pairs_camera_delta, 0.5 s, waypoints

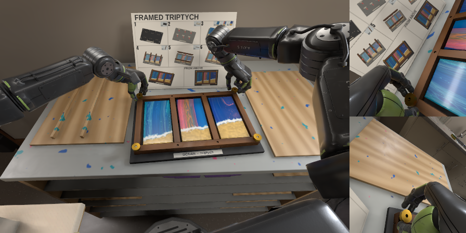R 247 -115 670, 0 64 77, 96 20 -17, 25, tips 16 28 124, 24 68 126, 6 66 125, -10 43 56, -22 42 51. L -141 -86 644, -1 63 77, -51 66 -55, 27, tips 16 -24 125, 24 -66 126, 6 -66 125, -10 -43 56, -22 -42 51. Base. Head -16 50. Camera 495, 0 -64 -77

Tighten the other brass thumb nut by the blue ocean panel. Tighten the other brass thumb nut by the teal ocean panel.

R: position x=+0 y=+2 z=-1 rotation rx=-0.1 ry=-32.9 rz=-39.2 grip=+2 thumb thumb_x=-1 thumb_y=-1 thumb_z=+0 index index_x=+0 index_y=+0 index_z=+0 middle middle_x=+0 middle_y=+1 middle_z=+0 ring ring_x=+0 ring_y=-1 ring_z=+4 little little_x=+1 little_y=-3 little_z=+2 | L: rotation rx=-0.1 ry=-32.4 rz=-39.7 grip=+1 thumb thumb_x=+0 thumb_y=-1 thumb_z=+0 index index_x=+0 index_y=-1 index_z=+0 middle middle_x=+0 middle_y=-2 middle_z=+0 ring ring_x=+0 ring_y=+1 ring_z=+4 little little_x=+0 little_y=+1 little_z=+3 | base forward=+0 left=+0 turn_left=+0.0 | head pan=+0.1 tilt=+0.0
